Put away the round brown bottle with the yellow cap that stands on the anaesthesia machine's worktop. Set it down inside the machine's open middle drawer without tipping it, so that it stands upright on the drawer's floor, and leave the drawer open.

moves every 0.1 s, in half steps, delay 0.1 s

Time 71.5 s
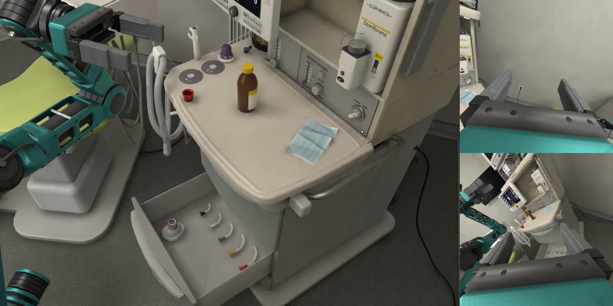C548 R465639276544507590579544458094e401690198 L473585375595507468469486406094e429648422

hold
L504506509501498502500
L509518524500496504500
L517532545497490510500
L523542562499486513500
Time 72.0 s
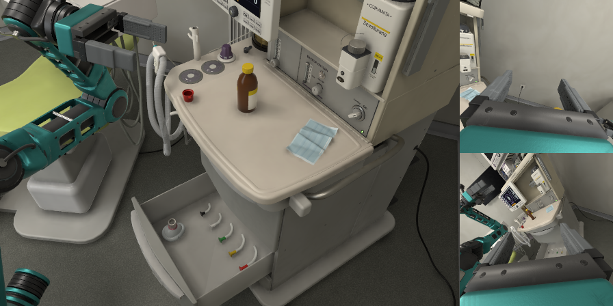C548 R465639276544507590579544458094e401690198 L475588381595510472474485405094e431652421

L529552577499480520500
L532562586497476525500e480532499
L532566591497472527500e460524508
L531566593498470529500e461516510
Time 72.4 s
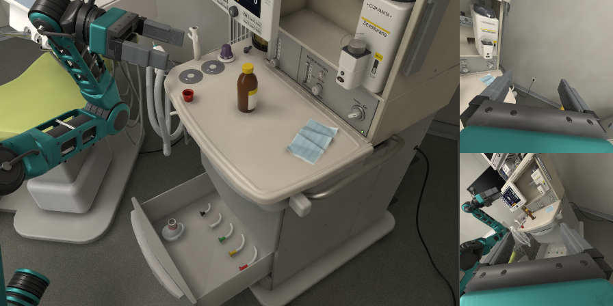C548 R465639276544507590579544458094e401690198 L482601399596526488493480402094e427659420

L533566592497468531500e462506512
L533566592497468533500e463498514
L528566592497468533500e473492512
L528568590497466533500
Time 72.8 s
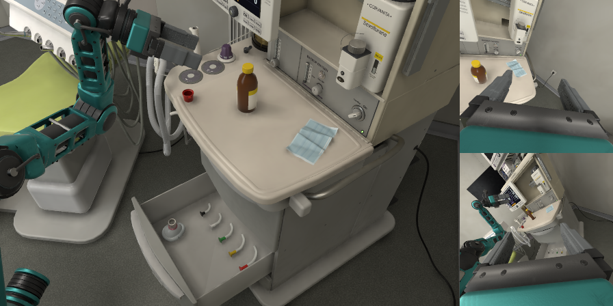C548 R465639276544507590579544458094e401690198 L489616419587549509521480404094e420659422

L529568589497466533500
L529568589497466531500
L529568588496468529500
L528568586496470529500
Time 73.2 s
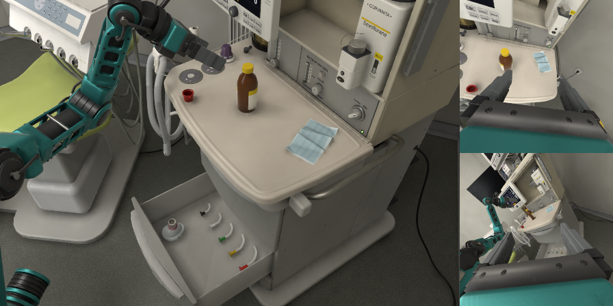C548 R465639276544507590579544458094e401690198 L495632439568569526548486413094e418656424

L529568583498470529500
L530568580499472526500
L529564570498478522500
L524556557497482516500
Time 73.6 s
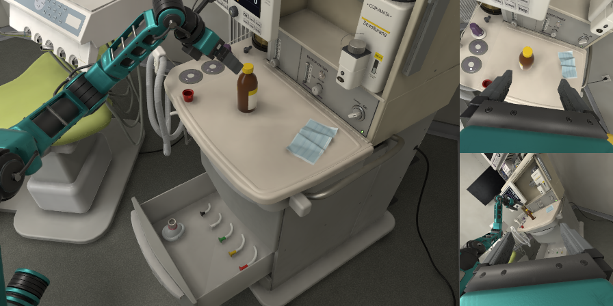C548 R465639276544507590579544458094e401690198 L502647456546581536566496425094e417645427

L518542542500486511500
L514530527500492506500
L511518513501496502500
hold
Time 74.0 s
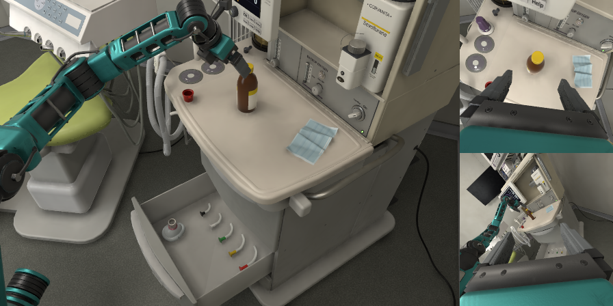C548 R465639276544507590579544458094e401690198 L505654463538584539571500430094e418638428

L502500499500500500500
L500500500
hold
L507512506
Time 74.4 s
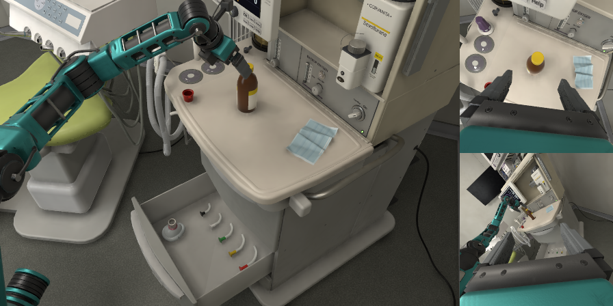C548 R465639276544507590579544458094e401690198 L505655463538584539571500430094e418638428

L514530514
L524554523
L534572532
L533574537
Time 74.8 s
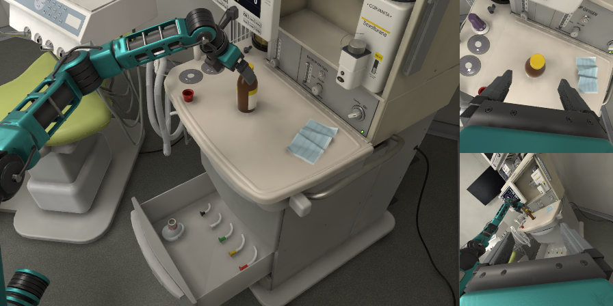C548 R465639276544507590579544458094e401690198 L510666468538584539571500430094e418629427

L530566534e543432477
L527554526e549464477
L520538518499500498460e541488484
L512526510499500498460
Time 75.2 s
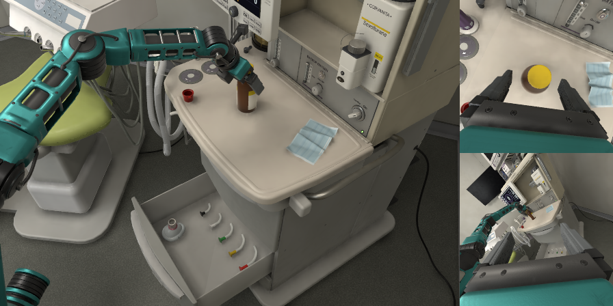C548 R465639276544507590579544458094e401690198 L515678474538584539572500430094e428620423

L509516507500500500460
L506508504500500500468
hold
hold
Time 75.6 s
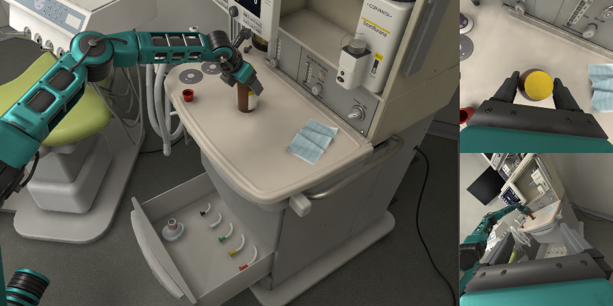C548 R465639276544507590579544458094e401690198 L516680475538584539572500430059e430620422

hold
hold
L500500500500500500494
hold
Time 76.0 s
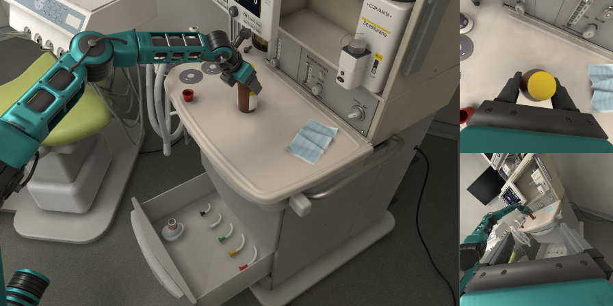C548 R465639276544507590579544458094e401690198 L516680475538584539572500430059e430620422

hold
L499482498
L496464495
L485448482500502500500e461506517
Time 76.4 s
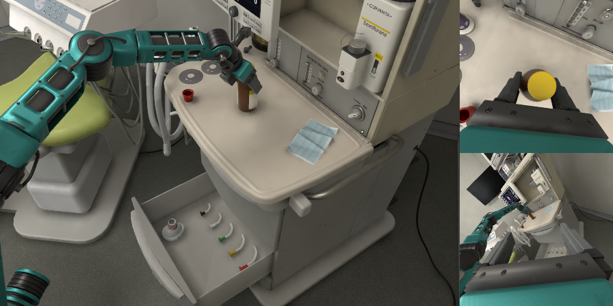C548 R465639276544507590579544458094e401690198 L516676474538584539572500430059e429619422

L472446470500504500500e438540530
L466460461500508500500e441584531
L468478454500510500500e461628517
L469488452500508500500e477630500
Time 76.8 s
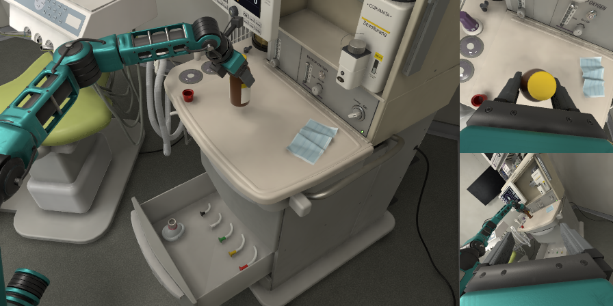C548 R465639276544507590579544458094e401690198 L509668466540584537568500426059e418636428

L459492449500510500500e476604492
L443494434500514500500e466590489
L432496423500518500500
L431500419500520500500
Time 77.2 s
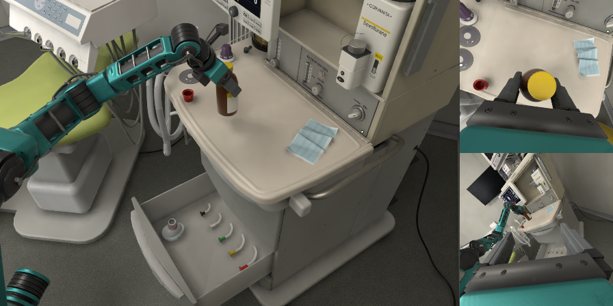C548 R465639276544507590579544458094e401690198 L498666452544584532560499420059e411658425

L432502417500522500500
L435506413501522502500
L439510412501524502500e451538484
L443518410500524500500e434518490
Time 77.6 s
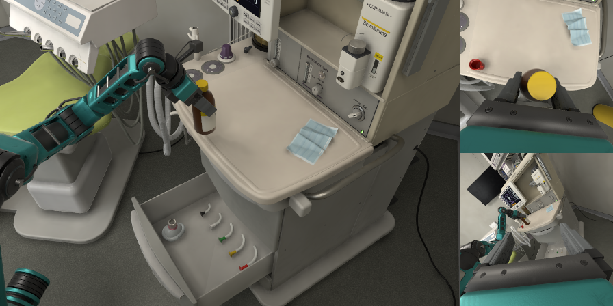C548 R465639276544507590579544458094e401690198 L484668434549583525546500411059e402670421

L450534412500526500500e435522486
L463554418499526503500e443536474
L475572428499526503500e447542467
L486586441500526500500
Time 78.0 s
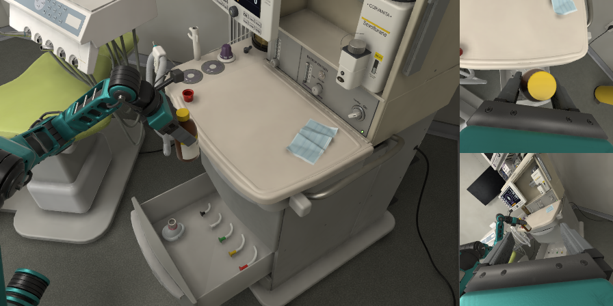C548 R465639276544507590579544458094e401690198 L476679416552584516528500404059e389677416

L496596455500526500500
L504600464500526500500
L507602472500524500500
L509602478498522501500
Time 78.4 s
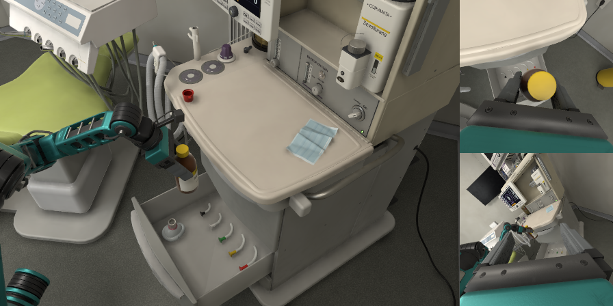C548 R465639276544507590579544458094e401690198 L476701408555583506510500400059e378684408

L508602482498522501500
L509602484500522500500
L509602484500520500500
L510602488501518502500
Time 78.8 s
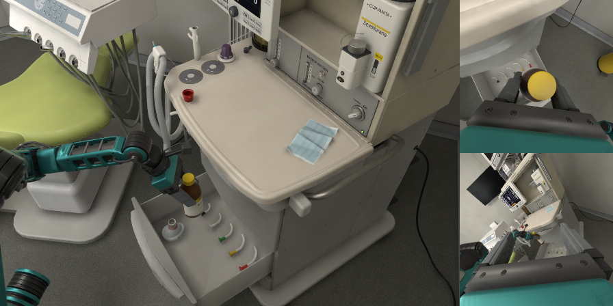C548 R465639276544507590579544458094e401690198 L478724404555584496493500400059e375687403

L512602491500516500500
L515602494500514500500
L517602500500508500500
L519602506500504500500
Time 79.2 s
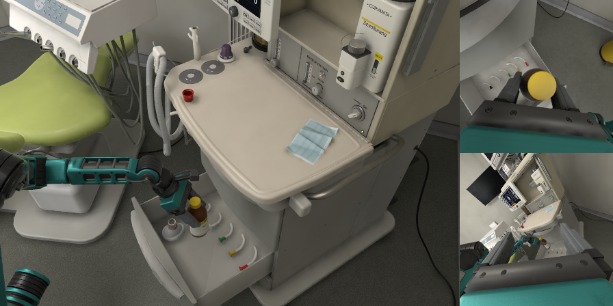C548 R465639276544507590579544458094e401690198 L482747402554584491483500401059e379691400

L522600509
L526598514
L527598515
L528598517
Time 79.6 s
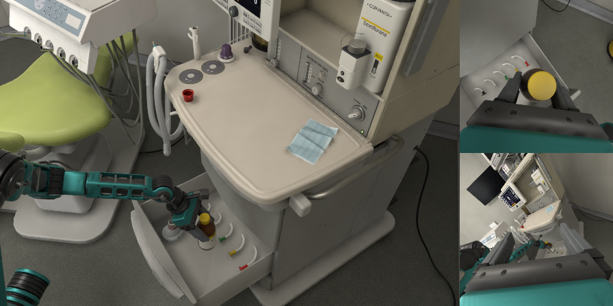C548 R465639276544507589579544458094e401690198 L487770404554584490482500402059e390696396

L526594518
L519582516
L513566512
L507546508
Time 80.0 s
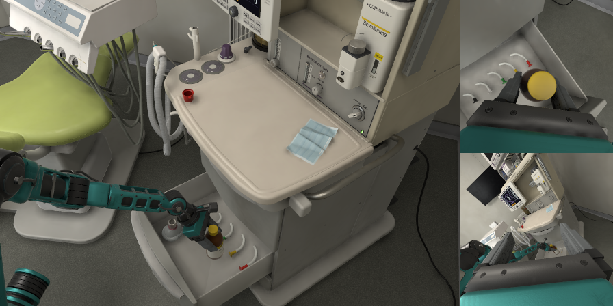C548 R465639276544507589579544457094e401690198 L492788407554584490482500402059e406700391

L503528503
L500512500
hold
hold
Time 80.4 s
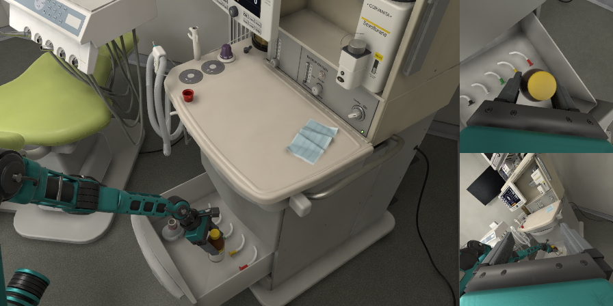C548 R465639276544507590579544458094e401690198 L492792407554584491483500402059e410700389

hold
hold
L499498503
hold
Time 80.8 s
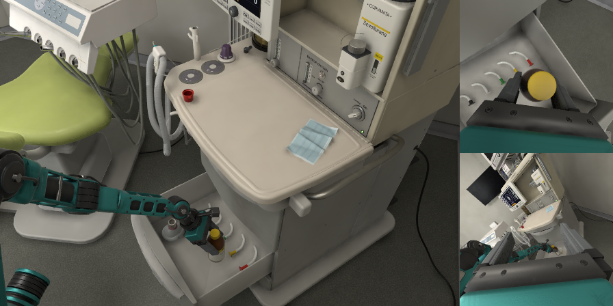C548 R465639276544507590579544458094e401690198 L492792408554584491483500402059e410700389

L501498502
hold
hold
L500500500
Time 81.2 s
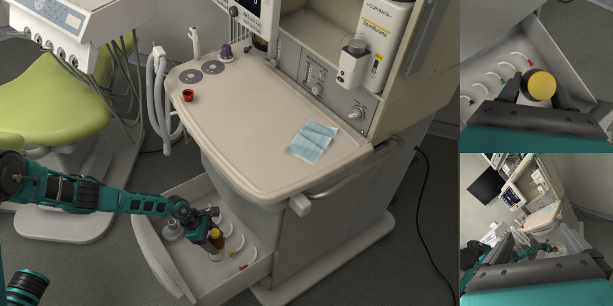C548 R465639276544507590579544458094e401690198 L492792408554584491483500402059e410700390

R500506500 L500506500e500508494
R500518500e500518500 L500518500e498522494
R500532500e500534500 L500532500e496534500
R500544500e498544501 L500542500e500542500
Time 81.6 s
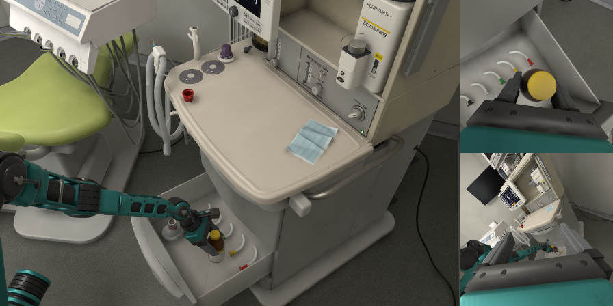C548 R465643276544507590579544458094e401694198 L492796408554584491483500402059e410704389

R500554500e490548502 L500552500e509542496
R499552498e492546501 L500550500e509542496
R499542498e498542501 L500542500e500542500
R500540500e502540499 L501538502e498542501
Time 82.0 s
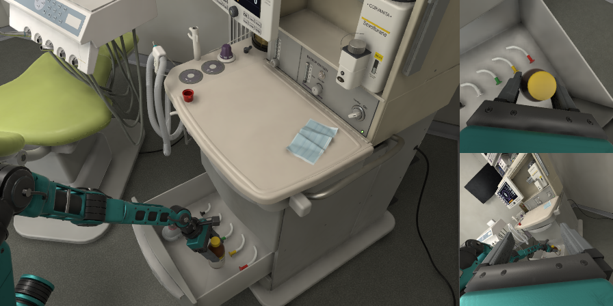C548 R465654276544507590579544458094e399704198 L492807408554584491483500402059e411714388

R500540500e502540499 L498540501e498542501
R500540500e502540499 L500540500e498542501
R500540500e502540499 L500540500e498542501
R500538500e502540499 L500538500e496542501
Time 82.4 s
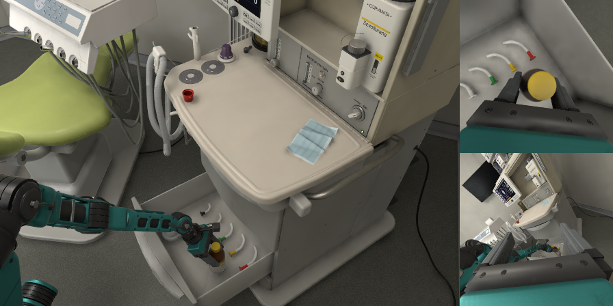C548 R465664276544507590579544458094e399713198 L492816408554584491483500402059e411723388

R500530500e508536499 L500528500e487540505
R500516500e510522498 L500514500e488526507
hold
hold
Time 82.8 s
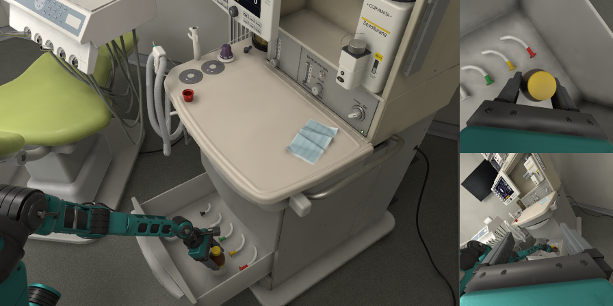C548 R465668276544507590579544458094e401718198 L492820408554584491483500402059e409729389

hold
hold
hold
L500502500
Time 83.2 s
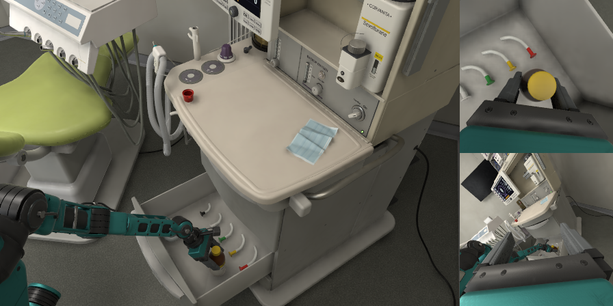C548 R465668276544507590579544458094e401718198 L492820408554584491483500402059e410729389

L500504500
L500506500
L500508500
L500508500
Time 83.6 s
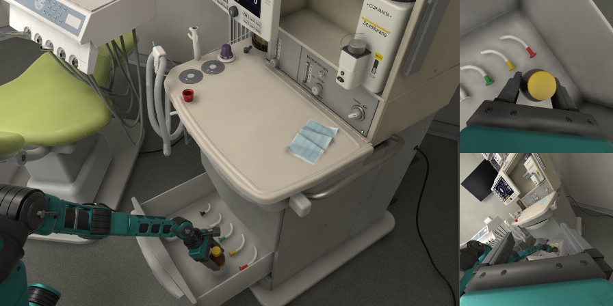C548 R465668276544507590579544458094e401718198 L492822408554584491483500402059e411729388

L500508500
L498510501
L500500500
L497500499
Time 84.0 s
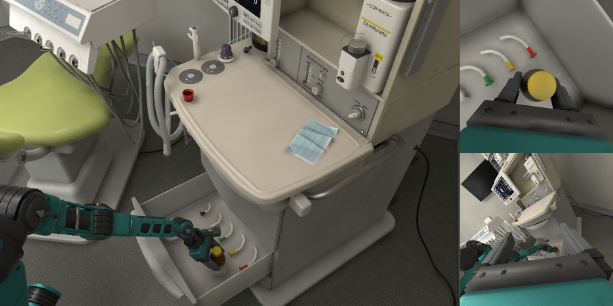C548 R465668276544507590579544458094e401718198 L492822408554584490483500402059e412729388

hold
hold
hold
hold
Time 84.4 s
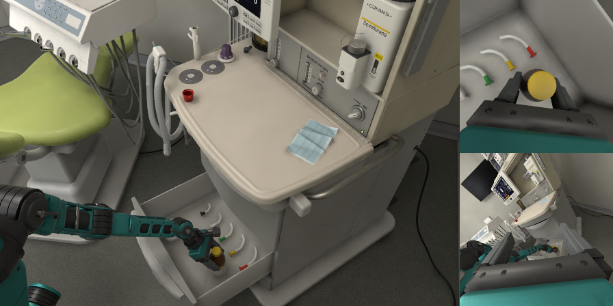C548 R465668276544507590579544458094e401718198 L492822408554584491483500402059e412729388

L500500500500500500535
hold
hold
hold
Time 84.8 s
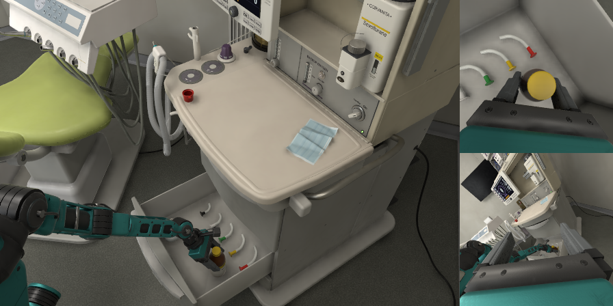C548 R465668276544507590579544458094e401718198 L492822408554584491483500401070e412729388

hold
hold
hold
hold
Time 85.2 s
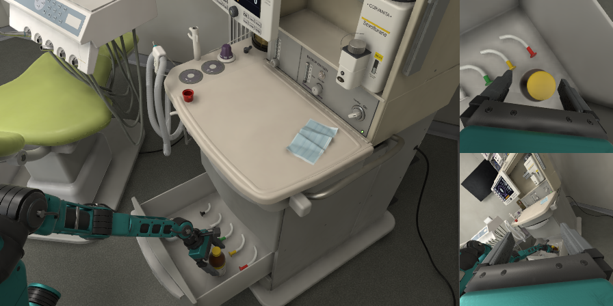C548 R465668276544507590579544458094e401718198 L492822408554584491483500402094e412729388

L498498501
L494480502
L488456502
L482432503
L479416501e424480537
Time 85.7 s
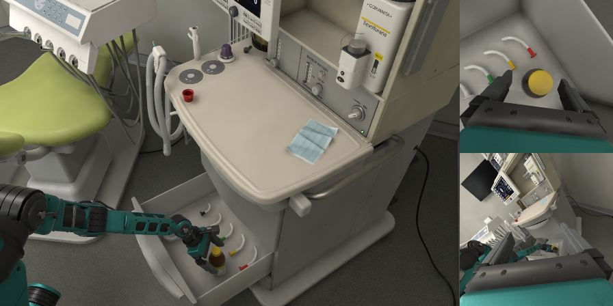C548 R465668276544507590579544458094e401718198 L490815408554584491483500402094e401727394

L477410502500500500500e429476533
L478410504e438474530
L478408504
L478410504
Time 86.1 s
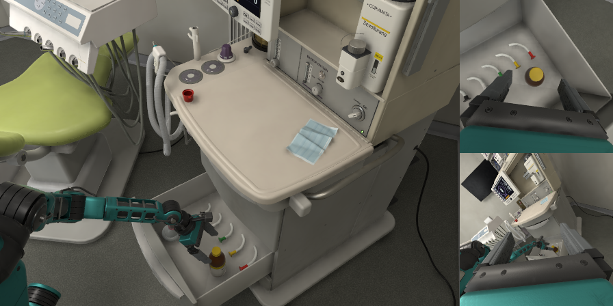C548 R465668276544507590579544458094e401718198 L485795409554584491483501401094e387721401

L482420503
L484434504
L489452504
L492468501
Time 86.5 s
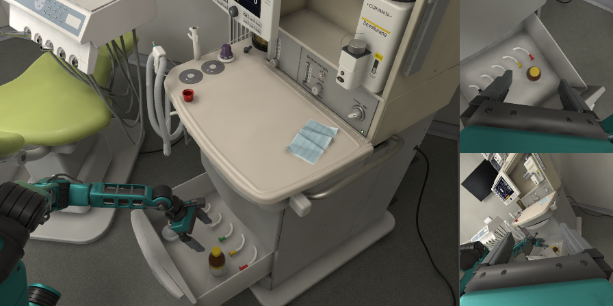C548 R465668276544507590579544458094e401718198 L481779410554584491483501401094e380715405

L497484499
hold
hold
hold
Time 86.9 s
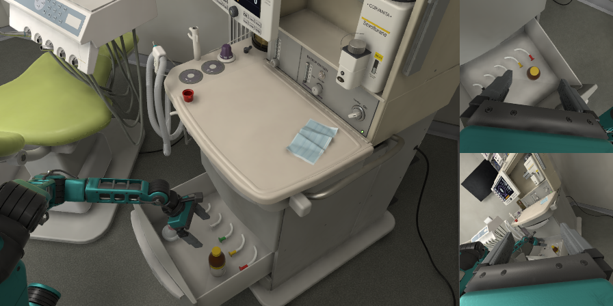C548 R465668276544507590579544458094e401718198 L481776410554584491483500401094e379715406

hold
hold
hold
L500502500
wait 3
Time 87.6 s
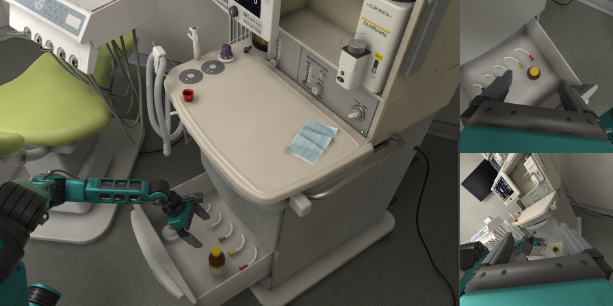C548 R465668276544507590579544458094e401718198 L481776410554584491483500401094e379715405

hold
hold
hold
hold
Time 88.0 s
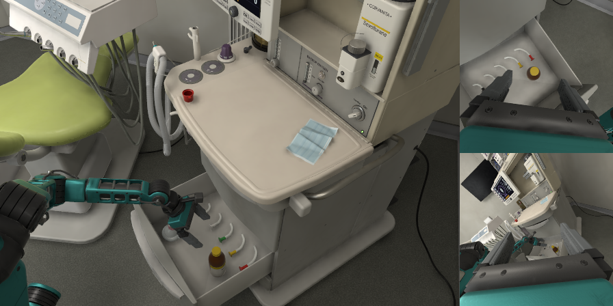C548 R465668276544507590579544458094e401718198 L481776410554584491483500401094e379715405

hold
hold
hold
hold
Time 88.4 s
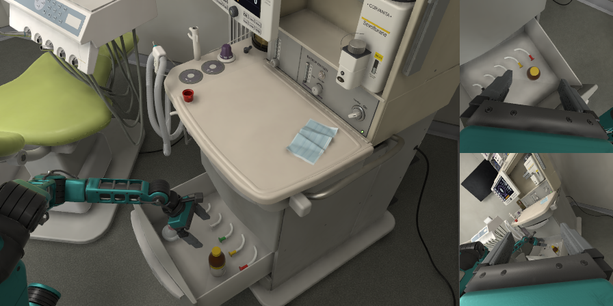C548 R465668276544507590579544458094e401718198 L481776410554584491483500401094e379715405

done
